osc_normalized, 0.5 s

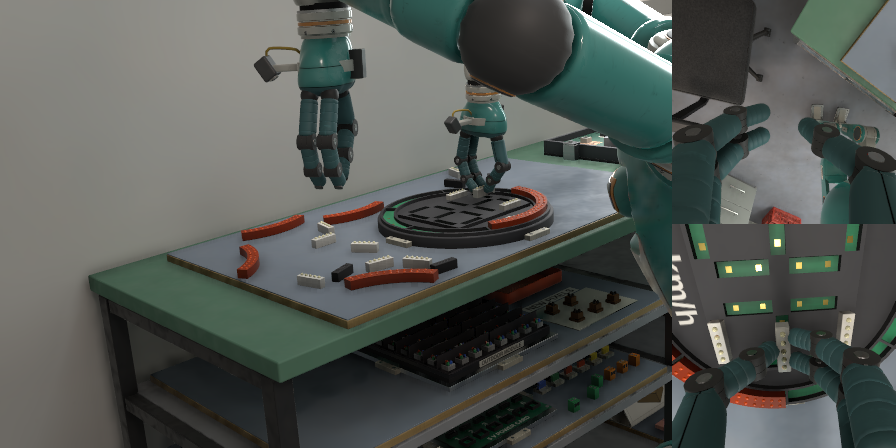R 413 -254 70, 5 -3 -100, 86 -51 6, 6, tips 0 -12 145, 12 11 146, -12 11 147. L 450 345 239, 1 5 -100, 0 -100 -5, 24, tips 0 21 145, 12 -20 146, -12 -20 146. Base. Camera 85 1278 463, 35 -89 -27, -93 -34 -9

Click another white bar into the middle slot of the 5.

[0.014, 0.007, -0.067, 0.024, 0.005, 0.012, 1.00, 0.000, 0.000, 0.000, 0.000, 0.000, 0.000, 0.000, 0.000, 0.000, 0.000, 0.000, 0.000, 0.000, 0.000, 0.000, 0.63, 0.000, 0.000, 0.000, 0.000, 0.000, 0.000, 0.000, 0.000, 0.000, 0.000, 0.000, 0.000]
